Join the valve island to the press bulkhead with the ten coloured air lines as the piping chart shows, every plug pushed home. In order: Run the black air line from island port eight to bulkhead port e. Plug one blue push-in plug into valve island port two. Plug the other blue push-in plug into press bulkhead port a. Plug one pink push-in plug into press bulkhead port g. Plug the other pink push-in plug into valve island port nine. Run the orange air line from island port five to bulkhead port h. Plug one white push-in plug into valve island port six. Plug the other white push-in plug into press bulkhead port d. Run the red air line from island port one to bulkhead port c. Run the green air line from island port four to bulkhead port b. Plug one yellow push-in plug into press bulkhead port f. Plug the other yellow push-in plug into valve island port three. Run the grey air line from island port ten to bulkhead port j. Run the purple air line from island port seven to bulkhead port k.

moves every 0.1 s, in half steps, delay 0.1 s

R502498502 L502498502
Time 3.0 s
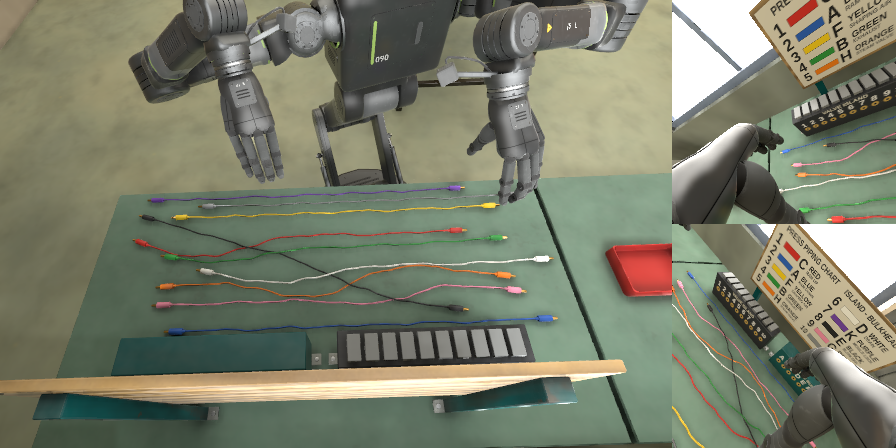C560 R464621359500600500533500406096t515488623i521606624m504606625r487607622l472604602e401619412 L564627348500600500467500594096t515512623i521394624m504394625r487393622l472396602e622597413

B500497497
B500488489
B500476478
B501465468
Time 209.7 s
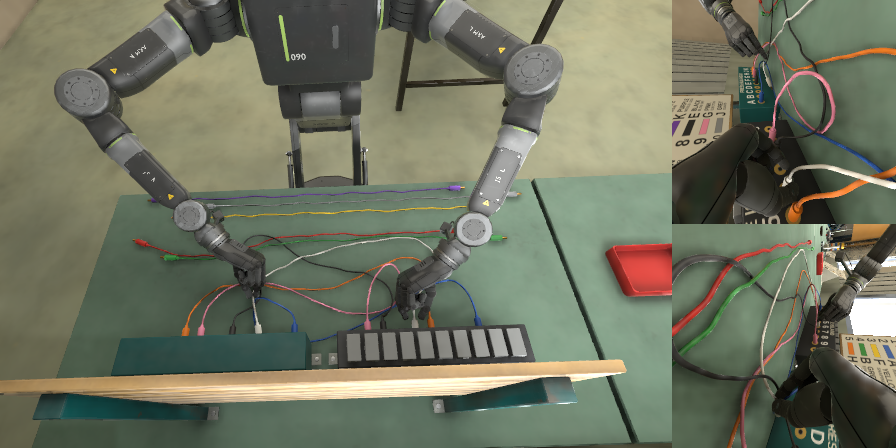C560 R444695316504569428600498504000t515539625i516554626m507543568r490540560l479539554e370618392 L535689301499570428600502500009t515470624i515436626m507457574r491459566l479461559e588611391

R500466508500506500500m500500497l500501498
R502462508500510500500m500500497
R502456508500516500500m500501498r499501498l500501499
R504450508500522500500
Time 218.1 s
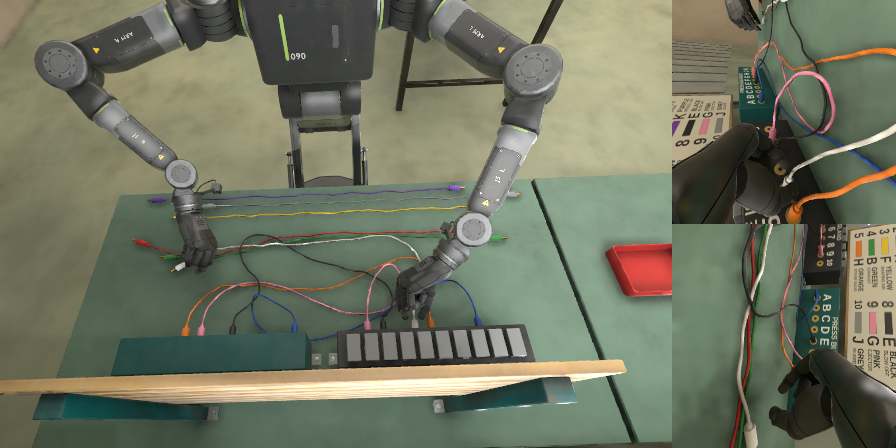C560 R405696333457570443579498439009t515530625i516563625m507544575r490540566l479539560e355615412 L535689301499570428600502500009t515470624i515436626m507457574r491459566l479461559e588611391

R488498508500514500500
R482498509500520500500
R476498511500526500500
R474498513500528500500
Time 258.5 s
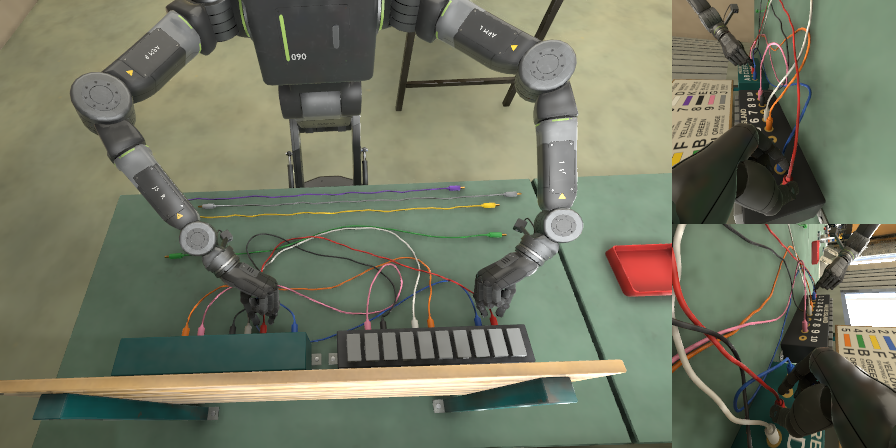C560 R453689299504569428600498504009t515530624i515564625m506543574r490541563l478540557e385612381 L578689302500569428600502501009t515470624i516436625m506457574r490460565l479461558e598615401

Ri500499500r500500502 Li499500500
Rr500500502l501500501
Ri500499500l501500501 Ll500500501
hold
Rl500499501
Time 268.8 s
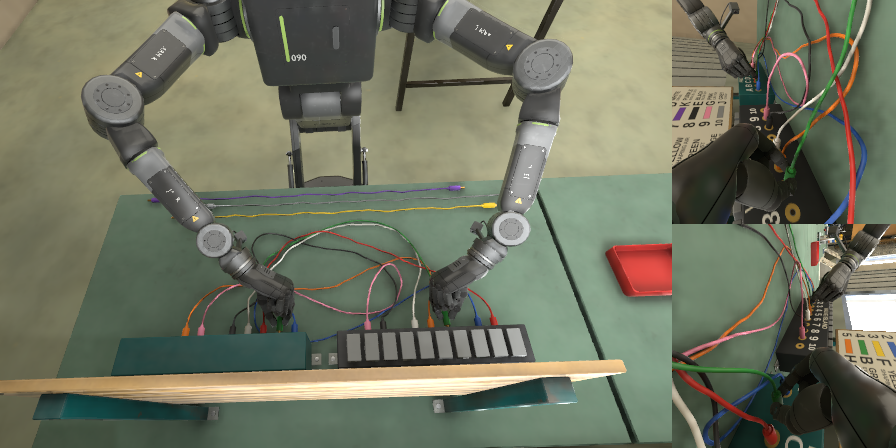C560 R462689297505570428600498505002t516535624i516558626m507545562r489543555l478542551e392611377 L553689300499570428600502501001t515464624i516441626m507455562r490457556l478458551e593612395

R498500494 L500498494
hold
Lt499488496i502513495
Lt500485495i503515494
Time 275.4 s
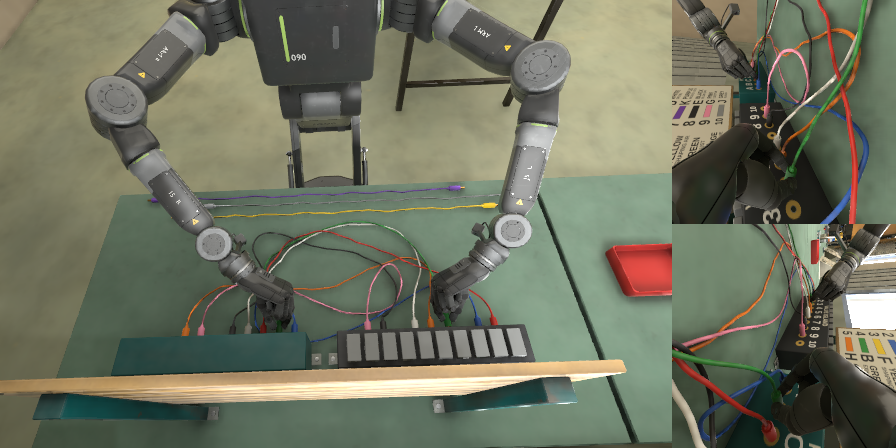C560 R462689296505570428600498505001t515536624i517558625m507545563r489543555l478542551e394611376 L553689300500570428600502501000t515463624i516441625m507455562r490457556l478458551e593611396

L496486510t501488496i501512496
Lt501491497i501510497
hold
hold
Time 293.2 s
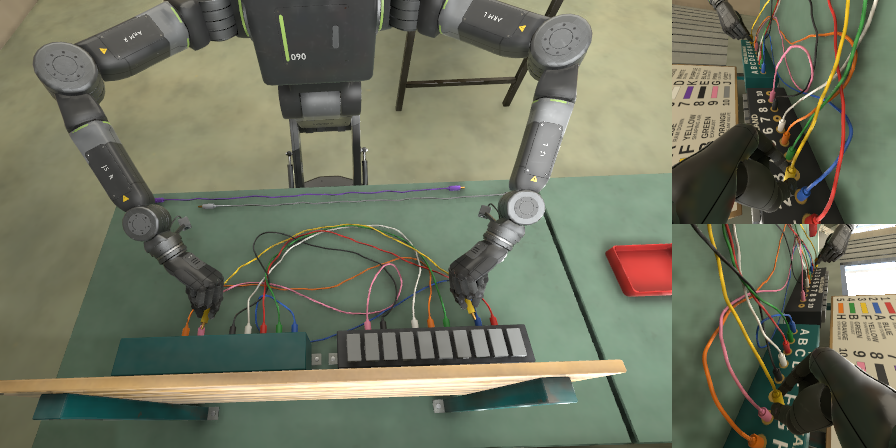C560 R424683301495570429600499491002t515535625i516558626m506545563r490543556l478542551e370604392 L564683305509569429599501514001t516464624i516441625m507455563r490457556l478458550e601605403

R512516486500482500500 L484516485500518502500
R508518490500488500500 L492514492500512502500e486530486
R504514496 L496512496500506500500e492526492
R502506498500498500500 L500508500e496516496
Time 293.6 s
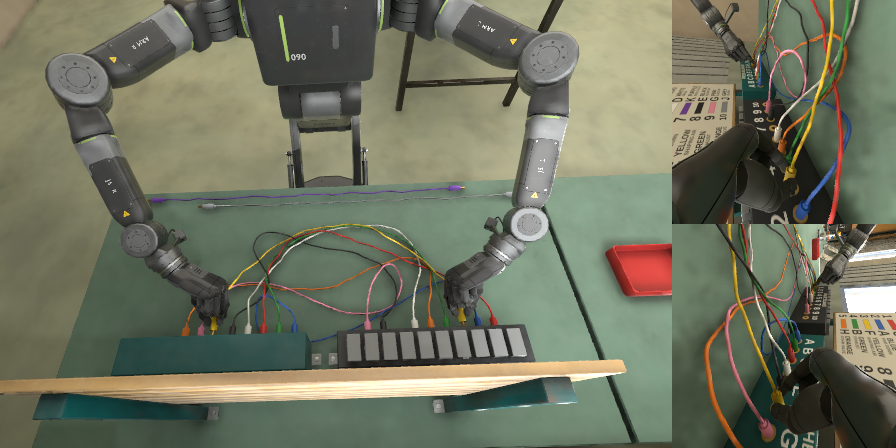C560 R427687297504570429600498504002t515535625i516558626m506545563r490543556l478542551e377606386 L561688301499570428600502501001t516464624i516441625m507455563r490457556l478458550e596610398

R498502502 Le498508498
hold
hold
L500498500
hold
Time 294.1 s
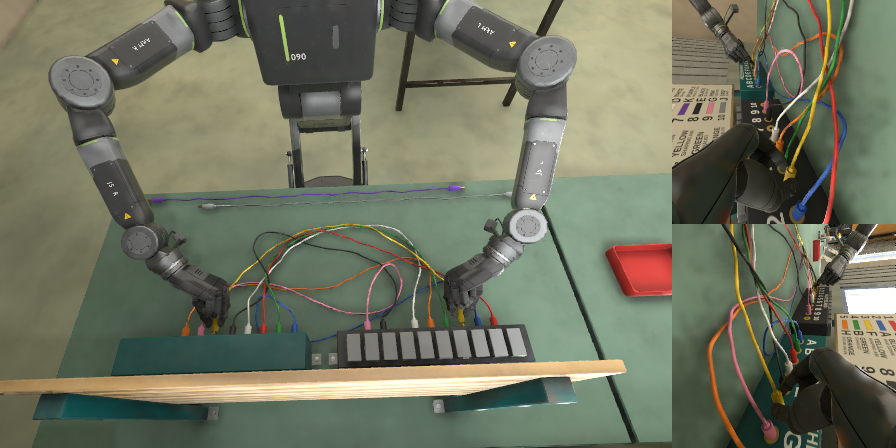C560 R427688297504570429600498504002t515535625i516558626m506545563r490543556l478542551e377607386 L561688301500570428600502501001t516464624i516441625m507455563r490457556l478458550e596611398

hold
Lt500490497
hold
R500496502 L500496504
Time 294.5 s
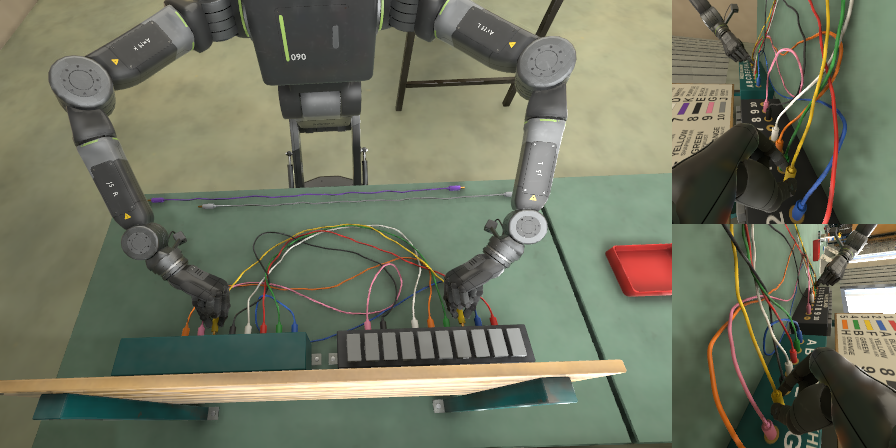C560 R427688297504570429600498504002t515535625i516558626m506545563r490543556l478542551e377607386 L561688301500570428600502501001t516464624i516441625m507455563r490457556l478458550e596611398

R500496504 L500496506
hold
hold
hold
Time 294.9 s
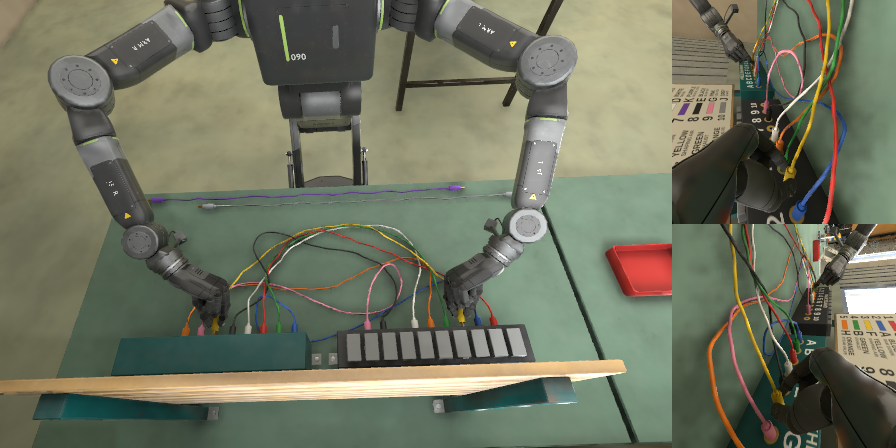C560 R427688298504570429600498504002t515535625i516558626m506545563r490543556l478542551e377607386 L561688302500570428600502501001t515465624i516441625m507455563r490457556l478458550e596611398

R500502500498498500500 L500502500500502500500
R502506498 L500506498
R502506496 L500506494
R502500494 L500502492498500500500
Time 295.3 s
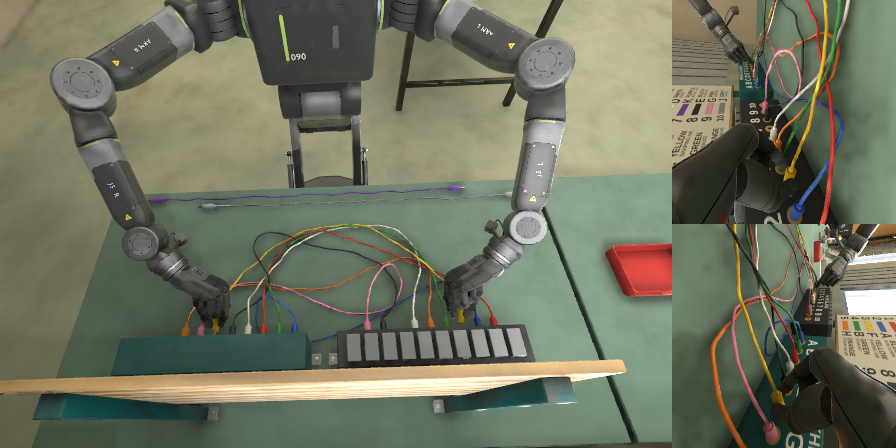C560 R428689297505569428600498505002t515535625i516558626m506545563r490543556l478542551e377608386 L561689301499570428600502500001t515465624i516441625m507455563r490457556l478458550e595612398

R500500494 L500500494
R500498494 L500498496
L500496498
Rt500513496i502487496 Lt501489496
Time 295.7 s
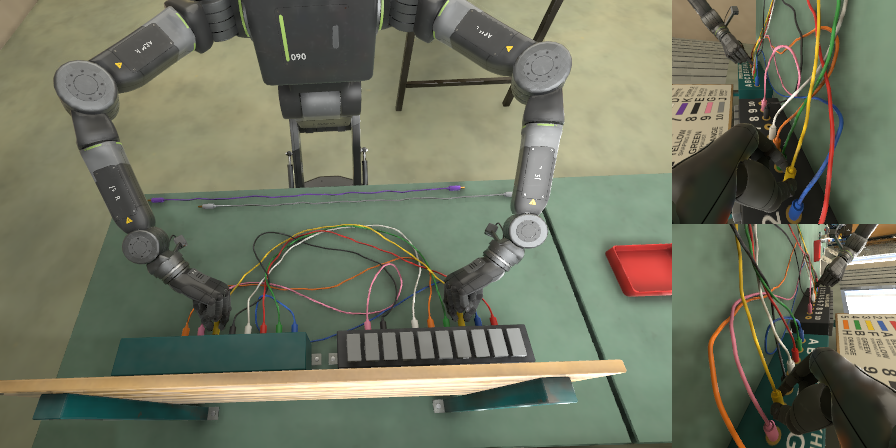C560 R428689296505570428600498505002t516535625i516558626m506545563r490543556l478542551e378608385 L561689300499569428600502500001t515465624i516441625m507455563r490457556l478458550e594613397

Rt500516494i502485494 L500498498t501486495i502513495l500500501
Rt501518493i503482493 Lt501484494i503516494
Rt501520493i504480492 Lt501482493i503518493
Rt501522491i504478490 Lt502480492i504520492
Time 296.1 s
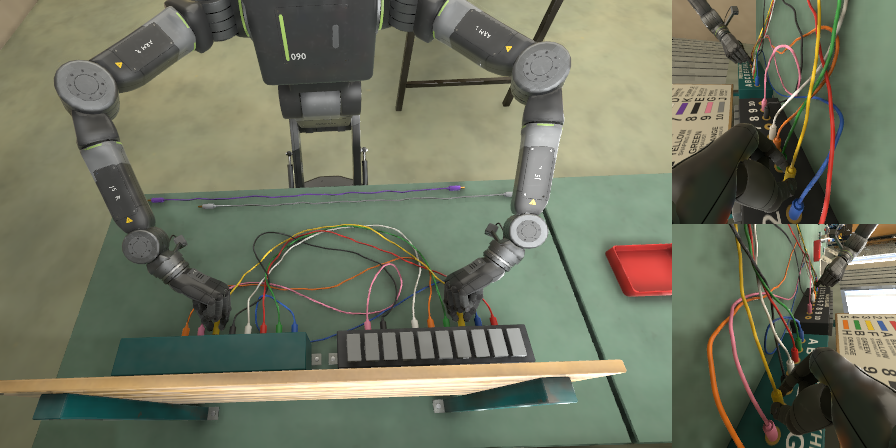C560 R428689296505570428600498505001t516535624i517558626m506545563r490543556l478542551e378608385 L561689300499569428600502500001t515464624i516441625m507455563r490457556l478458551e594613397

R500498502t502524490i504476489 L500498502t502478491i504522490l501500500
R500500508t502517494i500482493 L500498506
R500498510t502511497i499489496 L500498510t502482494i500520492
R502498508i502489496 L500498508t503489497i500512496
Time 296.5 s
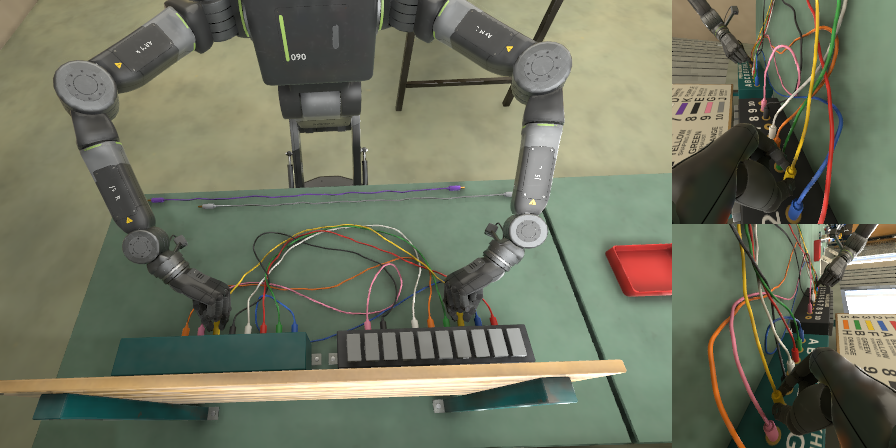C560 R428689296504569428600498505001t514535624i516558626m506545563r490543556l478542551e378608386 L561690300499569428600502500000t513463623i516442625m507455563r490457556l478458551e595613397

R502498502 L500498502t503491498i501510497
R502498496 L500498496
R500498494 L498498494
hold
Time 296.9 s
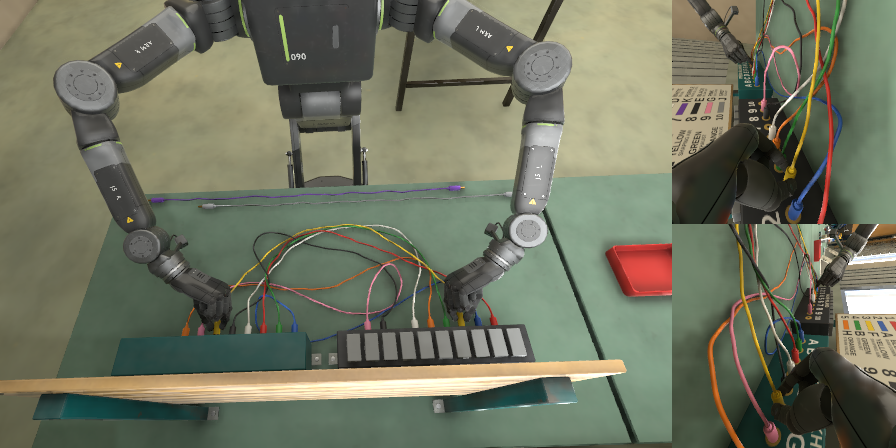C560 R428689296505569428600498505002t514535625i516558626m506545563r490543556l478542551e378609385 L561690300499569428600502500001t515464624i516441625m507455563r490457556l478458551e595613397

Lt501488496i502513496
Lt501485495i502515495
L500498498t501483493i503517493
Lt502481492i504519492
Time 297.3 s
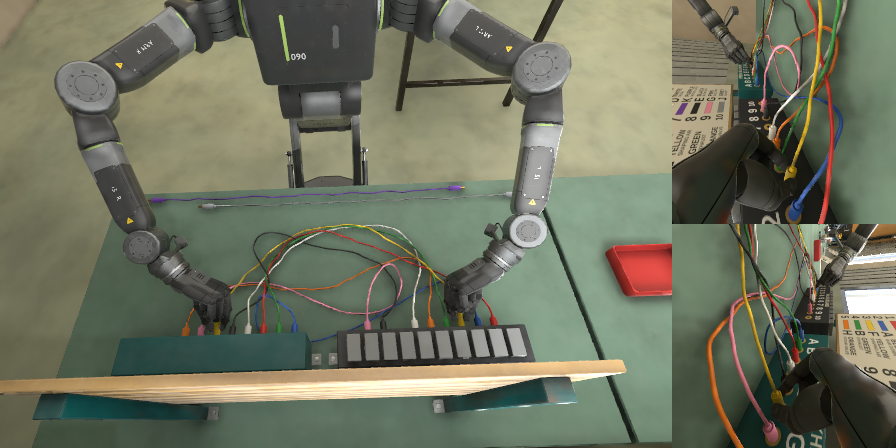C560 R428689296505569428600498505002t515535625i516558626m506545563r490543556l478542551e379609385 L561690300499569428600502500000t515464624i516441625m507455563r490457556l478458551e594613397

Lt502479491i504521491
L500498500t502478491i503522490
L500498506t501482493i500519492
L500496510t503485495i498517493
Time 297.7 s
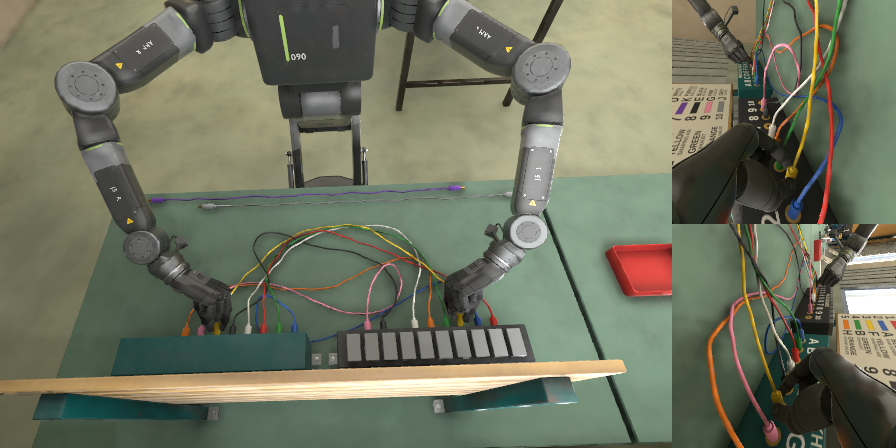C560 R428689295505569428600498505002t515535625i516558626m506545563r490543556l478542551e379609385 L561690299499569428600502501000t513462623i522442625m507455563r490457556l478458551e594614397

L502494510t506492498i497510496
L504496504i501510497
L502496498i501509497
L500498494
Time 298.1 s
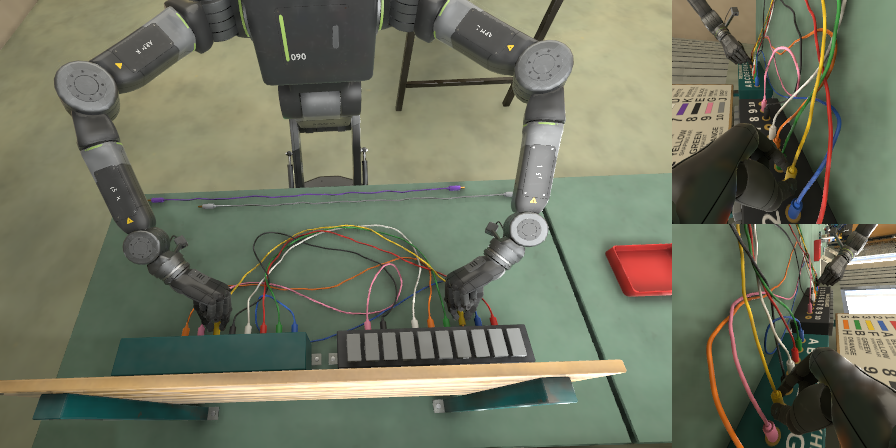C560 R428689296505569428600498505002t515535625i516558625m506545563r490543556l478542551e378609385 L561690300499569428600502501001t516465624i516441625m507455563r490457556l478458551e595613397

hold
L500498500
L500496500t500488496i502512496
Lt499490497i501510497
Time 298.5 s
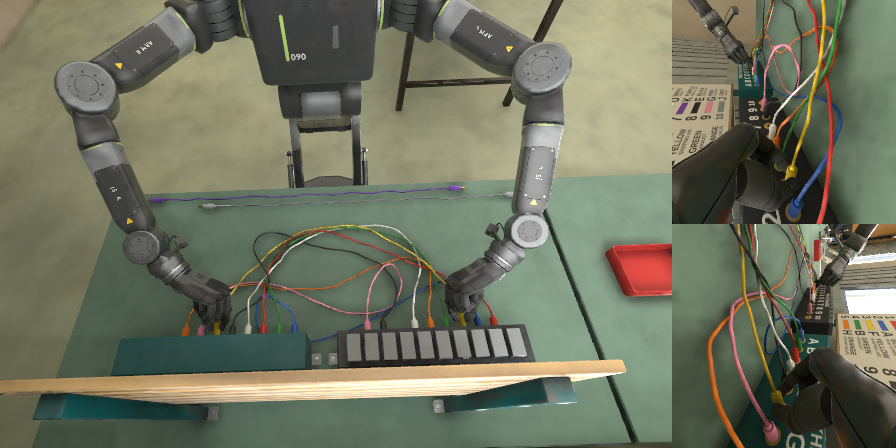C560 R428689295505569428600498505002t515535625i516558625m506545563r490543556l478542551e379609385 L561689300499569428600502500001t517464624i516441625m507455563r490457556l478458551e594613397

hold
Lt500488496i502512496
Lt501484495i503516494
L500498498t501482493i503518492
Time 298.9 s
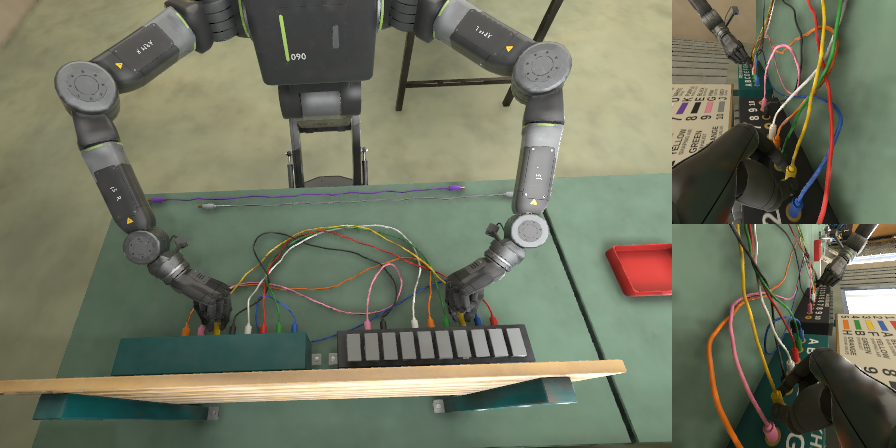C560 R428689295505569428600498505002t515535625i516558625m506545563r490543556l478542551e379609385 L561689300499569428600502500001t516464624i516441625m507455563r490457556l478458551e594613397

Lt501480492i504520491
Lt501478491i504522490
hold
L498498500t501486495i498516494
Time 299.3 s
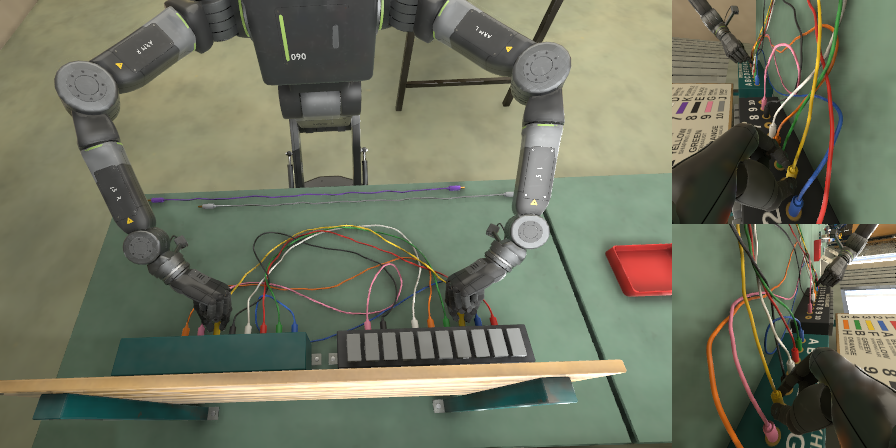C560 R428689295505569428600498505002t515535625i516558625m506545563r490543556l478542551e379609385 L561689299499569428600502501000t515463624i520442625m507455563r490457556l478458551e594613397

Lt502484494i499518493
Lt503480492i501521491
L500496504t503479491i504523490
L500496508
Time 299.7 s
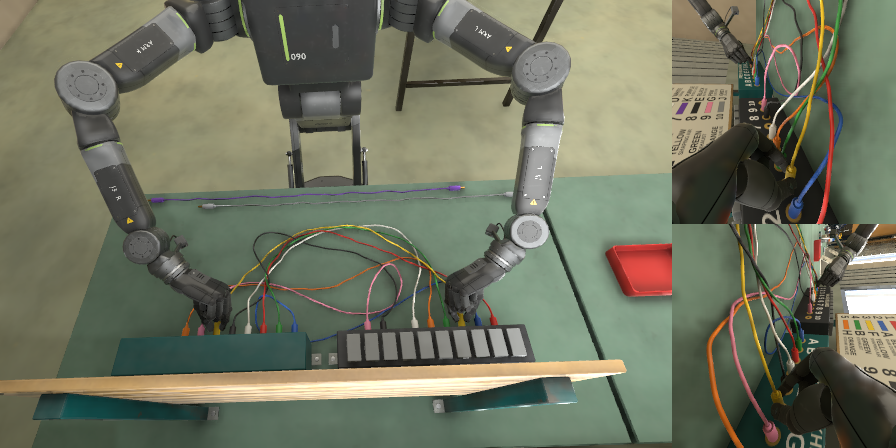C560 R428689296505569428600498505002t515535625i516558625m506545563r490543556l478542551e379609385 L561690300499569428600502500000t515463624i516441625m507455563r490457556l478458551e594613397

L500492512t503482493i503519492
L498486514t503490497i499513495
Lt504493498i498511496
Li501510497
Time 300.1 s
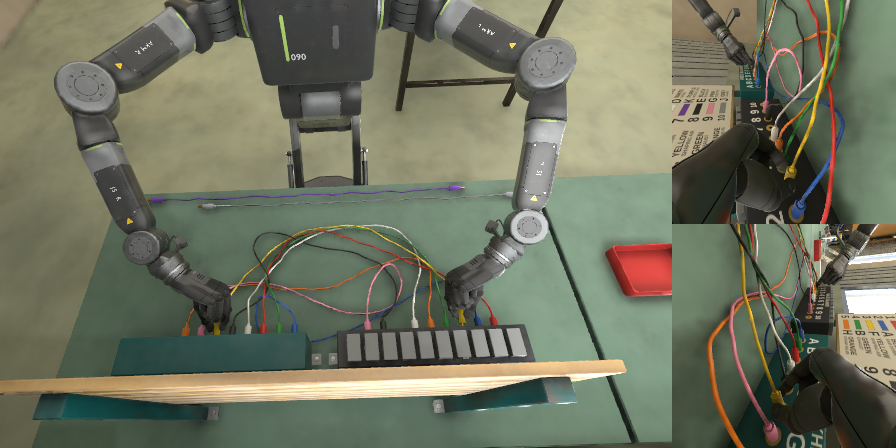C560 R428689295504569428600498505002t515535625i516558625m506545563r490543556l478542551e378609385 L561688301499569428600502501000t514464624i516441625m507455563r490457556l478458551e596612398

Lt503490497
Lt502490497
hold
hold
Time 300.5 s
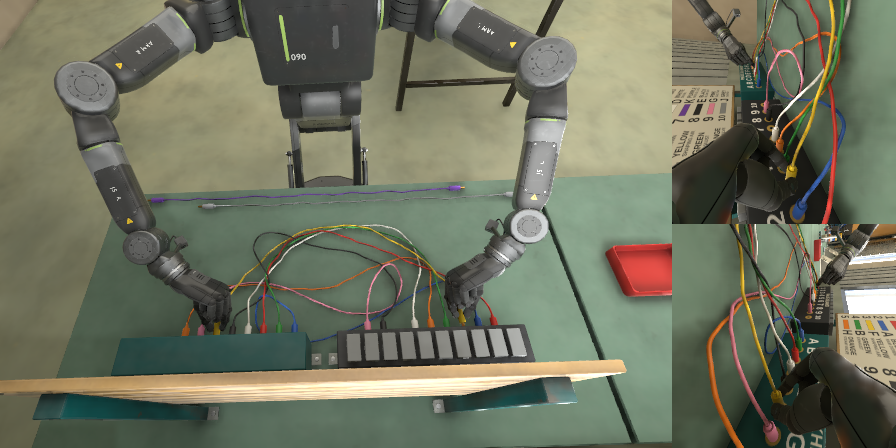C560 R428689295505569428600498505002t515535625i516558625m506545563r490543556l478542551e378609385 L561688301499569428600502501001t516464624i516441625m507455563r490457556l478458551e596612398

R500498496t502513496
R500498490
R498498490 Lt500490497
R498496488t501515495i502487496
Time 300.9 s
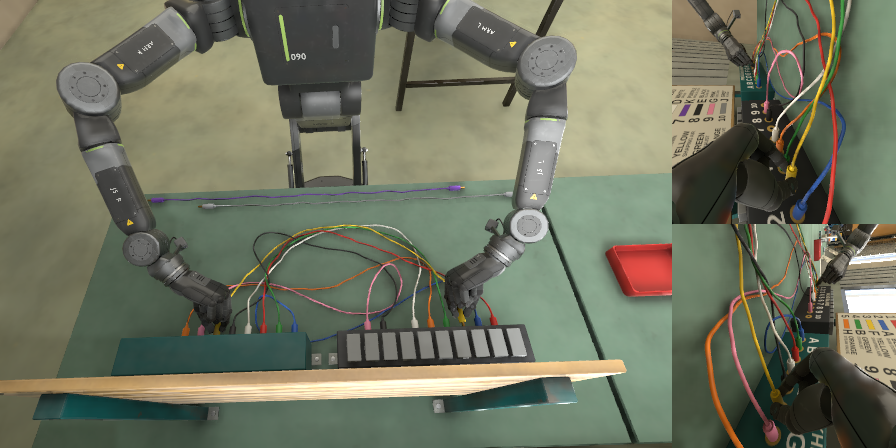C560 R428689295505570428600498505002t516535625i516558625m506545563r490543556l478542551e379609384 L561688302499569428600502501001t516464624i516441625m507455563r490457556l478458551e596612398

R498496488t500517494i502485495
R496496488t500519493i502482493
R496498492t500521492i503479492
R496498492498500500500t501523490i505477490
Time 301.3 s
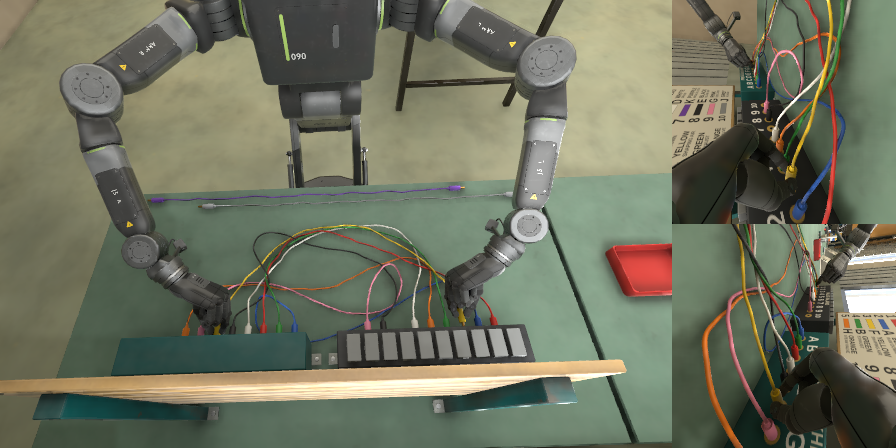C560 R428689293505570429600498505001t517536624i516558626m506545563r490543556l478542551e381609383 L561688302499569428600502500001t516464624i516441625m507455563r490457556l478458551e596612398

Rt501524490i505476489
hold
hold
R498498498t500521491i504479491
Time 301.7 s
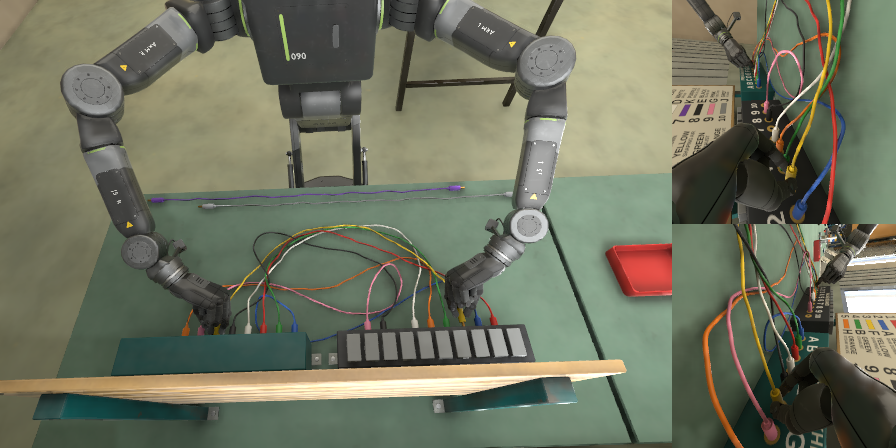C560 R428689293505570428600498506001t517536624i516558625m506545563r490543556l478542551e381610383 L561688302499569428600502501001t516464624i516441625m507455563r490457556l478458551e596612398

R500498502t500516494i503485494
R500498504t500505498i501495498
Rt501500500i500501500
Rt500499500i499501500 Lt500491497i502510496
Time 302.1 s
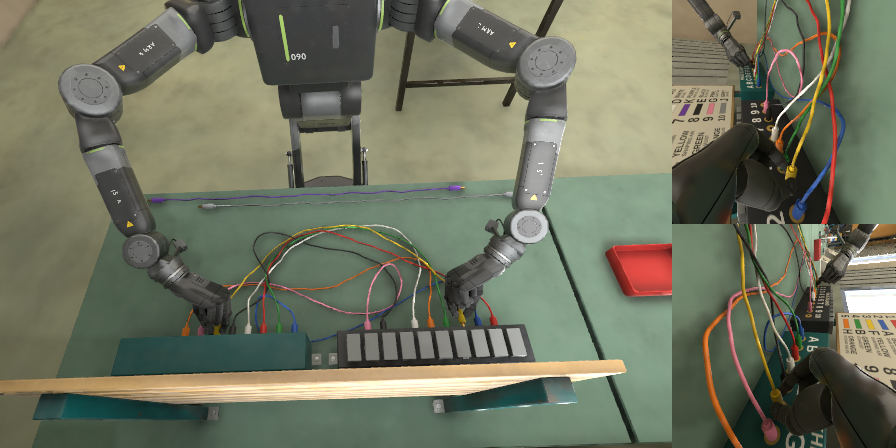C560 R428689294505569428600498505002t516535624i516558625m506545563r490543556l478542551e380609384 L561688301499569428600502501001t516464624i516441625m507455563r490457556l478458551e596612398

Rt500499500i499501500
Rt500498500i499502500
Rt500496500i499504500
hold
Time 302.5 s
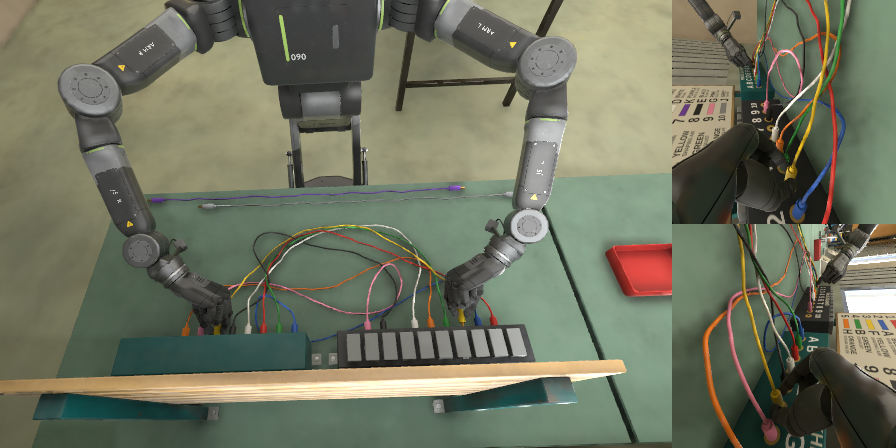C560 R428689294505569428600498505006t516532624i515561626m506545563r490543556l478542551e380609384 L561688301499569428600502501001t515464624i516441625m507455563r490457556l478458551e596612398

Rt500498500i500502500m500500502r500499502l500499501
Rt499500500m500501504r500498506l500498505
R500498506m500500505r500498506l500499504
R497500526m500499508r500499503l501498504
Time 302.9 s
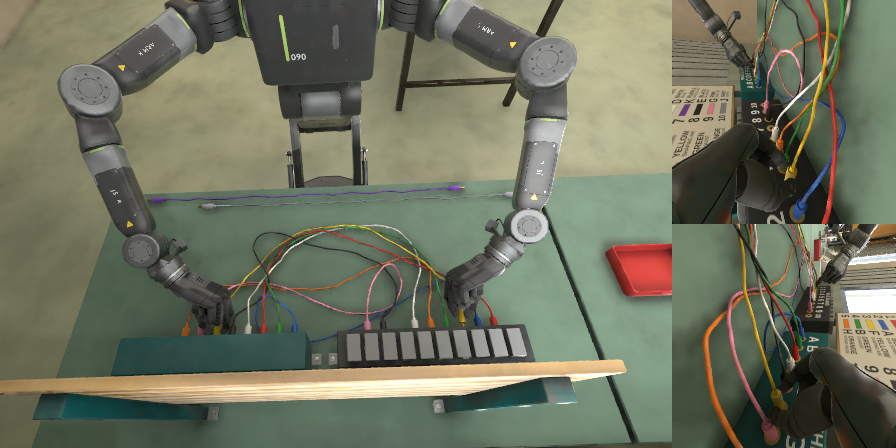C560 R428689294505569428600498505010t516530624i515564626m506545565r490541559l478540553e380609384 L561688301499569428600502501001t515464624i516441625m507455563r490457556l478458551e596612398

R497502546t499503500i500496500m500498508r500499505l501499505
R497500538t499505500i500494500
Rt500505500i501494500r500500504
R500498500t500505500i501494500
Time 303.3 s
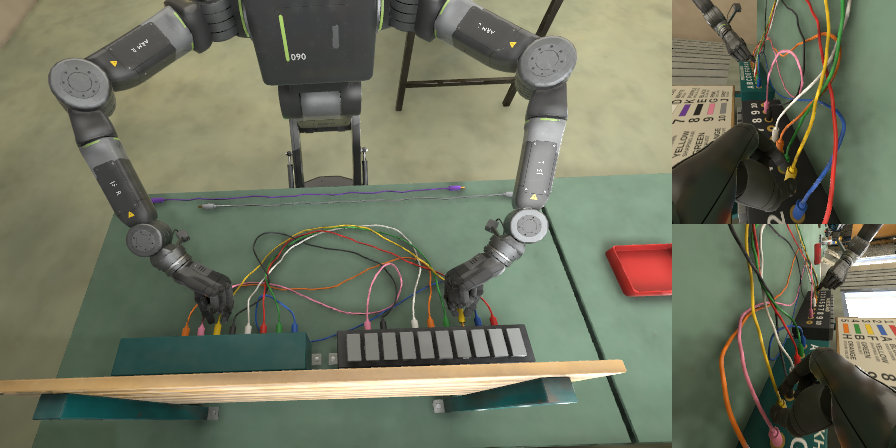C560 R428690300505569428600498505003t515533625i516559626m506543574r490540565l479539559e375609388 L561688302499569428600502500001t515464624i516441625m507455563r490457556l478458551e596612398

R500500496t500505500i501494500
Rt500505500i501494500
R498498498t500505500i501493499
R498496494t500505500i501493498
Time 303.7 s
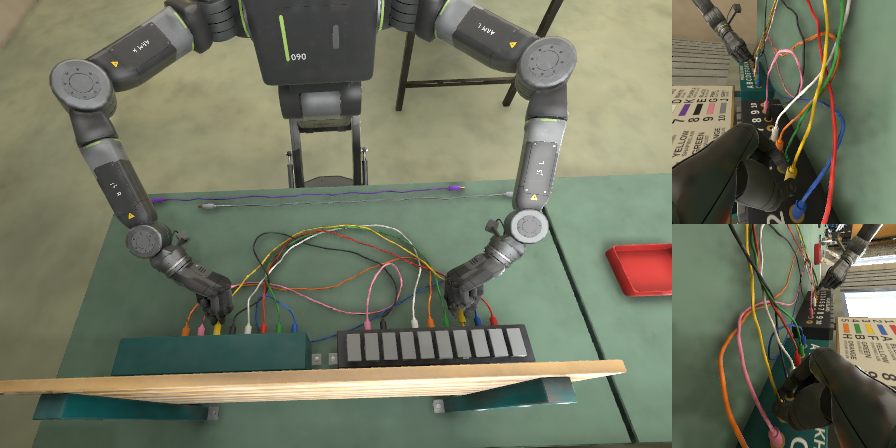C560 R428690299505569428600498505000t515538625i517554626m506543574r490540566l479539559e375609387 L561688301499569428600502501001t515464624i516441625m507455563r490457556l478458551e596612398

R498494488t500507499i500496499
R499494484t500505499i501495499
R499494480t500509496i501488496m500500499r500500499l500500499
R499494478t500514495i503483494m500500497r500500497l500500497
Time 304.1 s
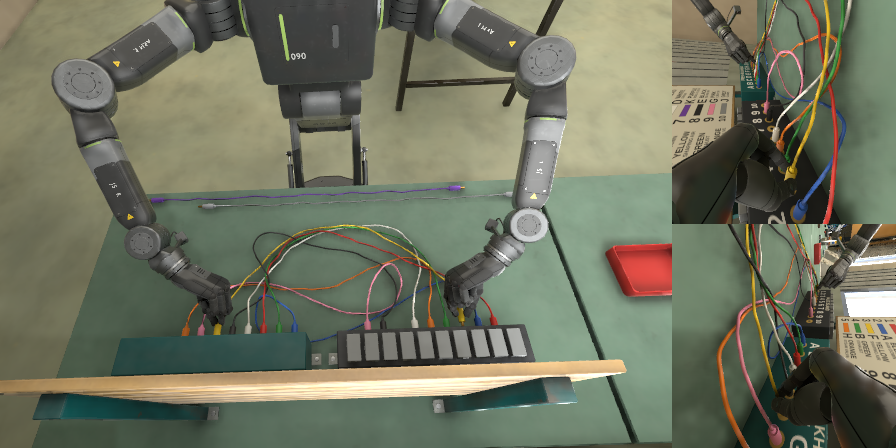C560 R428690299505570428600498506000t517541625i517555627m506543574r490540566l479539559e376609386 L561688302499569428600502500001t515464624i516441625m507455563r490457556l478458551e596612398

R497492476t500515494i503481493l501500497
R497492472m500500497r500500497
R497494472m500500497r500500497l501501498
Rt498515494m500500497l500500498
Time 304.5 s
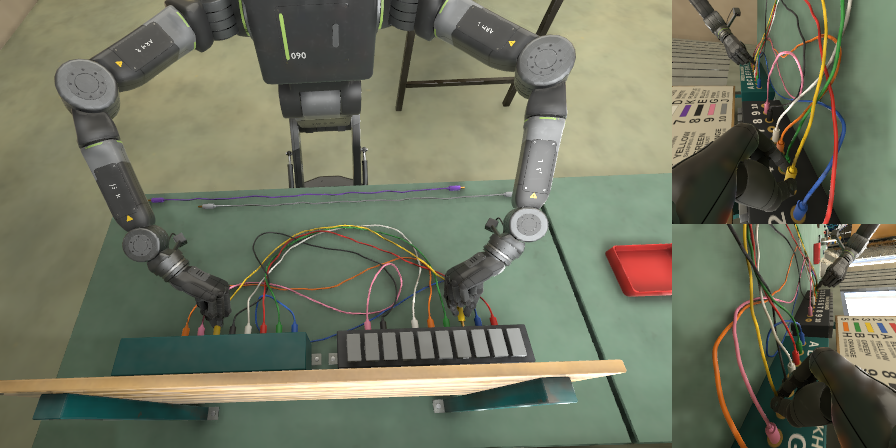C560 R428689297506570429600498506000t518541625i517552626m506543571r490540563l479539556e378609385 L561688302499569428600502500001t515464624i516441625m507455563r490457556l478458551e596612398

Rm500500497r500500497l500500498
Rm500500497r500500497l500500498
Rm500500497l500501498
Rm500500497r500501497l500501498
R496498488t498514495i502485494m500500497
R498500504i502486494m500501498l500501499
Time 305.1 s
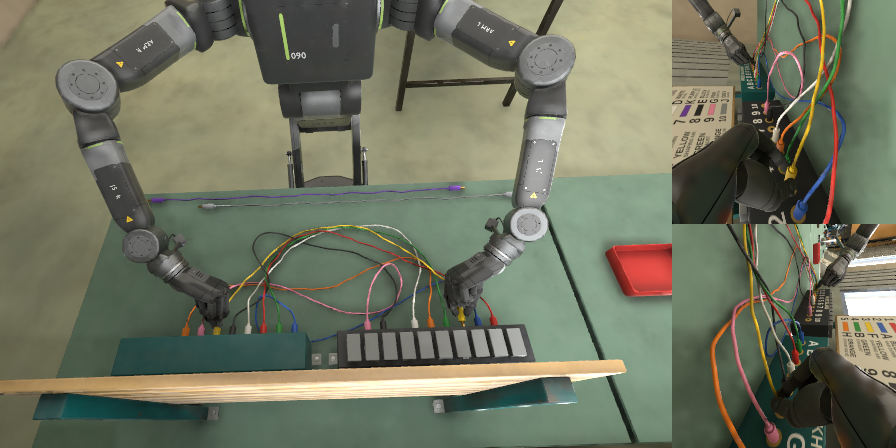C560 R428689297506570429600498506000t518541624i517552626m506544565r491541558l479540552e378609385 L561688302499569428600502501001t515464624i516441625m507455563r490457556l478458551e596612398

R500500512t498513496i502486495r499501499l500501499
Rm500501499
R502500508t498509497i502489496r499501499l500501499
R502498506r500501500
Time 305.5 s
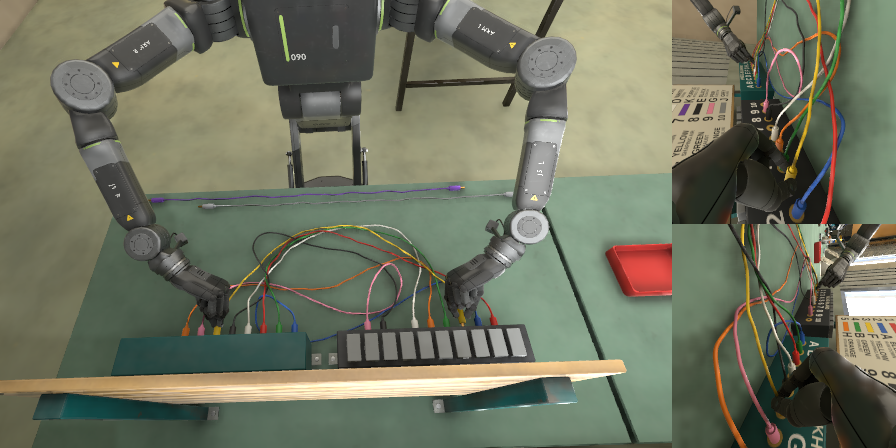C560 R428690298505569428600498505000t518542625i516553626m506544563r490542557l478541551e376609386 L561688301499569428600502501001t515464624i516441625m507455563r490457556l478458551e596612398

Rt498510497i502488496
Rt498511496i502487495r500501500
Rt498512496
Rt498506497i501492497m500500503r500500502l500499501
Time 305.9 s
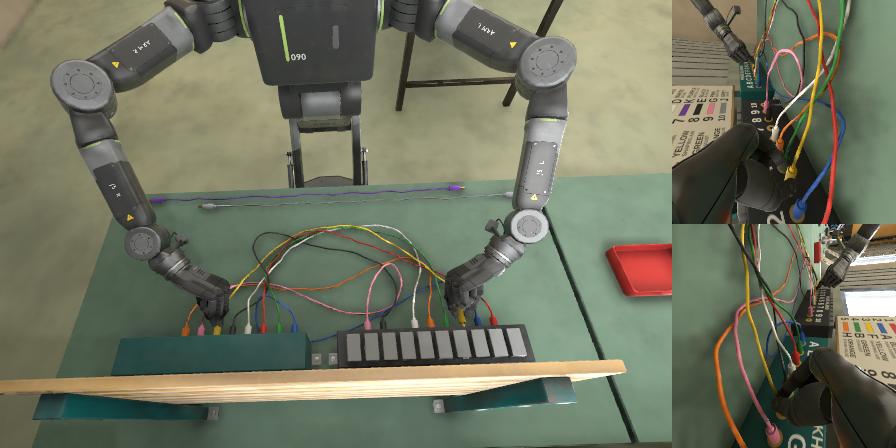C560 R428690298505569428600498505000t518542625i516553626m506545563r490543556l478542551e376609387 L561688301499569428600502501001t515464624i516441625m507455563r490457556l478458551e596612398

R502496502t498496499i500502499m500499506r500497504l501498505
Rt498489500i499511500m500497508r500498508l500499506
Rt497488500i499511499m500499508l500499504
Rt498490500i499510499
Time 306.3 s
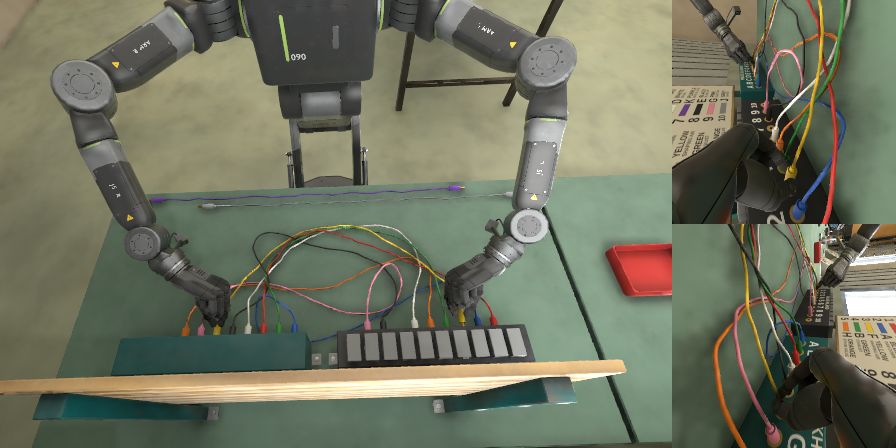C560 R428689298505569428600498505000t516538624i516557626m506543569r490540561l478540555e376609386 L561688301499569428600502501001t515464624i516441625m507455563r490457556l478458551e596612398

Rt499496500i499503500m500501503r500500502l500500502
Rr500500502
Rt500501500 L498498504
Ri500499500l501500501 L500498510
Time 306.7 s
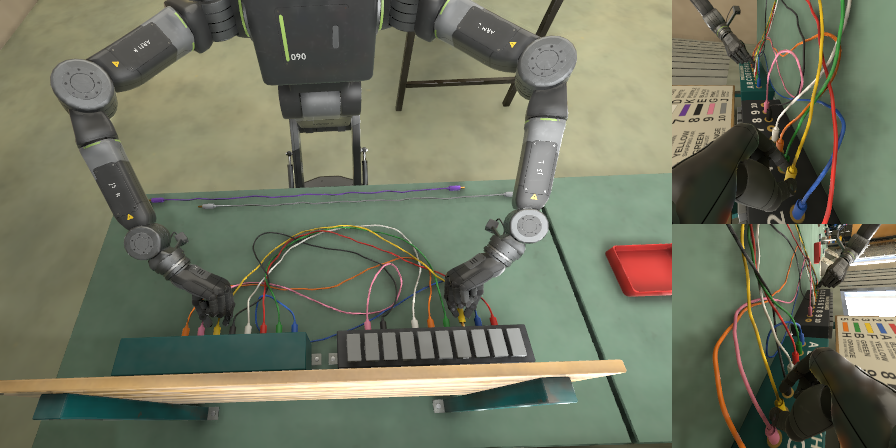C560 R428689298505569428600498505010t515529624i515565625m507543574r490541565l478540558e376609387 L561688301499569428600502501001t515464624i516441625m507455563r490457556l478458551e596612398

L499496518
L499496526t500489496i501509497
Rl500499501 L499494534
L501492538500496500500
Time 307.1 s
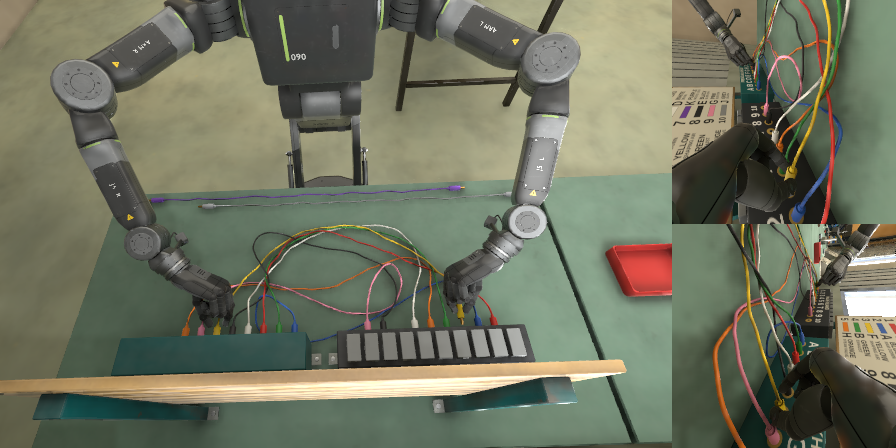C560 R428689298505569428600498505009t515530624i515564626m507543574r490541566l479540559e376609387 L561688304499569428600502501001t515464624i516441625m507455563r490457556l478458551e598611401

L503486540500490500500
L505478542500482500500t502490497
L513474542500474500500
L523480543500468500500
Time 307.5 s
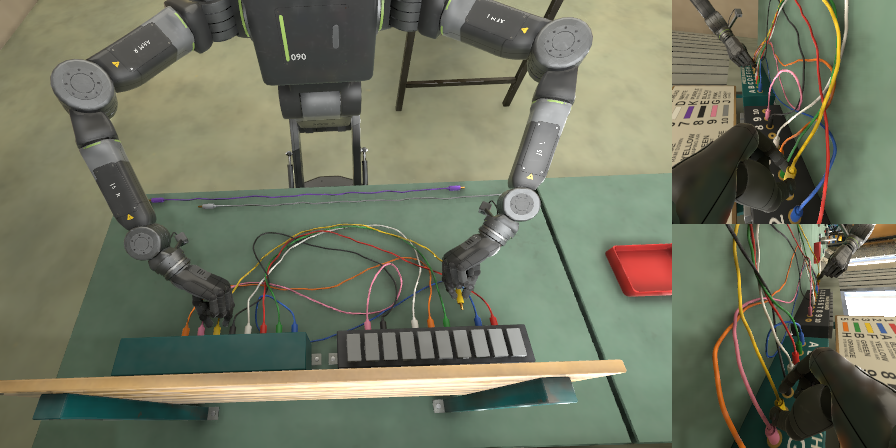C560 R428689298505569428600498505009t515530624i515564626m507543574r490541566l478539559e376609387 L561685312504569428600502508001t514464624i516441625m507455563r490457556l478458551e604608408

L531488541500464500500
L537494539500462500500
L539500537500464500500
L537504537500466500500
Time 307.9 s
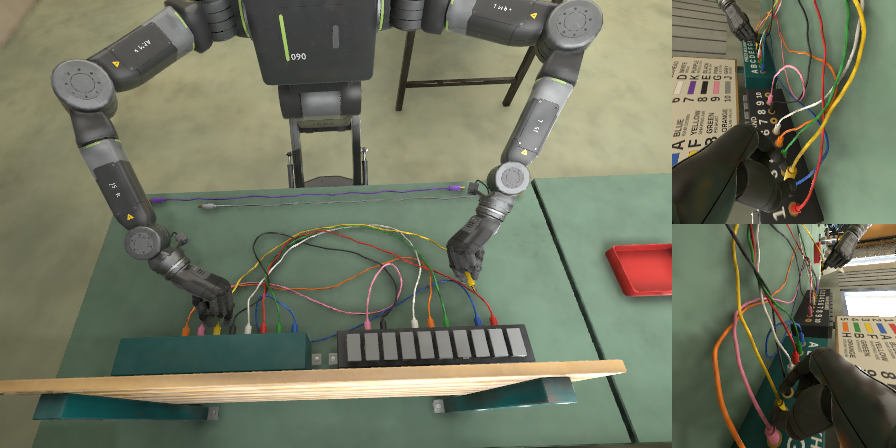C560 R428689298505569428600498505009t515530624i515564626m507543574r490541566l478539559e376609386 L568683321522569431595502532001t514464624i516441625m507455563r490457556l478458551e611606418

L531514533500470500500
L525526527500476500500
L517542519500482500500
L510552512500488500500
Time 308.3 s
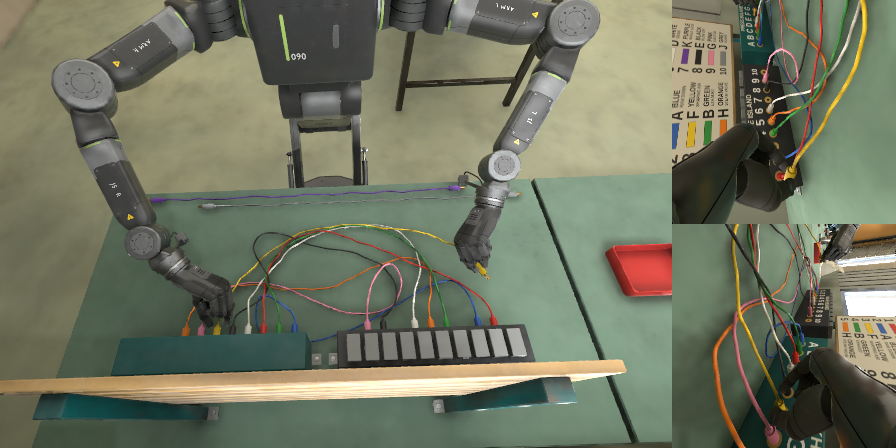C560 R428689298505569428600498505009t515530624i515564626m507543574r490541566l478539559e376609386 L576686328536569438585502552001t514464624i516441625m507455563r490457556l478458551e614611426

L506552508
L504544508500496498500
L500530506
L498520504
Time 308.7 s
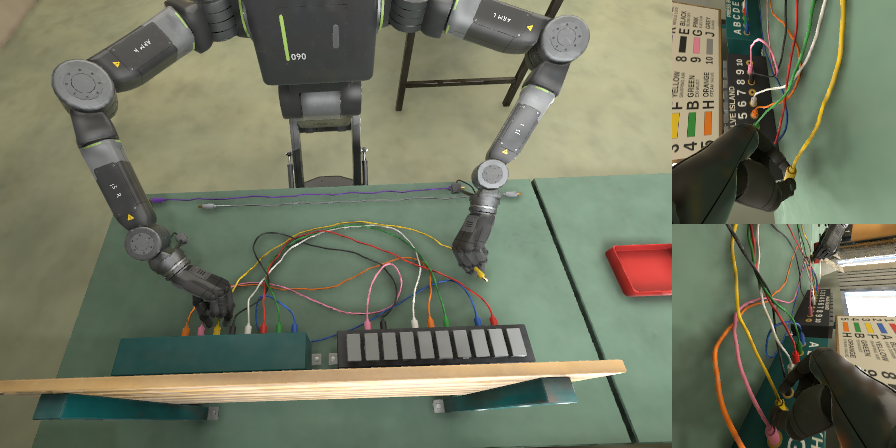C560 R428689298505569428600498505009t515530624i515564626m507543574r490541566l478539559e376609386 L578698330541570441582501558001t514464624i516441625m507455563r490457556l478458551e613620426

R498498502 L500512502
L500508502
hold
L498500502
